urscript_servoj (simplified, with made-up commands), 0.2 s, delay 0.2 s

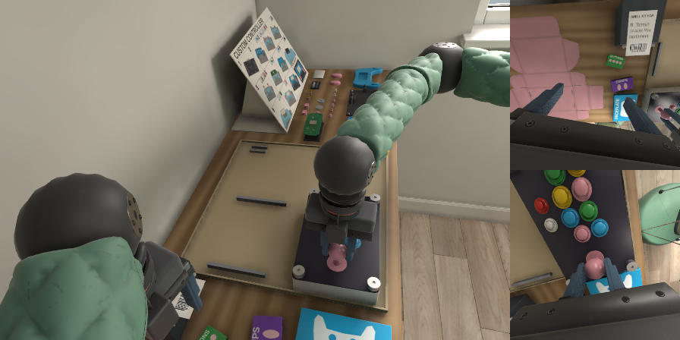R joints 84 23 -82 112 -94 97 166, 643 76 896, 0 0 -100, -98 -20 0, 33. L joints 107 62 -93 105 100 -99 43, 742 394 1043, 0 0 -100, 0 -100 0, 110. Torso joints 545. Base. Camera 514 461 1447, 46 -61 -65, -84 -52 -11
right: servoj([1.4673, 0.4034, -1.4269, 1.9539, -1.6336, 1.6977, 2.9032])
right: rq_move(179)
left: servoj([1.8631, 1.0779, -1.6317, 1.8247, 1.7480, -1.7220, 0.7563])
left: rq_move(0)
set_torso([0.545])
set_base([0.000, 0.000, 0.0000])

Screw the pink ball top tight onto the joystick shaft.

right: servoj([1.4669, 0.4031, -1.4272, 1.9524, -1.6341, 1.6983, 2.9147])
right: rq_move(151)
